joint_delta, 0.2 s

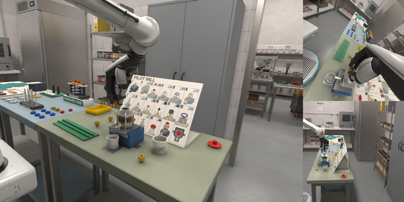R joints 31 12 99 2 104 -152, 498 -122 192, 0 1 -100, 16 99 1, 16, tips 21 47 176, 34 84 178, 9 84 178, -14 61 80, -31 60 72. Torso joints 514. Base. Camera 3 -631 371, 80 55 -25, 57 -82 5

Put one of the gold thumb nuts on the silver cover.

R500503502503493500485t501512497i499494498m500493497r500500500l501500500 B500500500
